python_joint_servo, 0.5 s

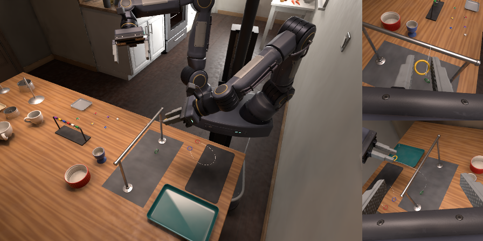R joints 51 -24 -16 101 44 87 93, 269 -419 393, 78 34 -53, 32 -94 -12, 110. L joints -49 38 -14 92 63 38 87, 426 -228 260, 9 -84 -54, -99 -10 0, 24. Torso joints 526. Camera 951 -61 781, -70 -16 -69, -24 97 2
right.servo_j([0.888, -0.420, -0.272, 1.757, 0.767, 1.521, 1.619])
right.gripper.move(0.110)
left.servo_j([-0.860, 0.667, -0.252, 1.604, 1.093, 0.655, 1.522])
left.gripper.move(0.024)
torso.move(0.526)

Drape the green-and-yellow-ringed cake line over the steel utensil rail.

left.servo_j([-0.720, 0.870, -0.105, 1.672, 1.285, 0.486, 1.180])
left.gripper.move(0.019)
